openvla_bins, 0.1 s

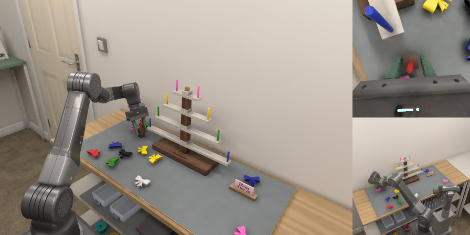R -188 74 1391, 20 96 21, -78 28 -56, 42. Base. Camera 773, 2 -88 -48

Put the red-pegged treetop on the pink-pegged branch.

128 128 128 128 128 128 48 128 128 128
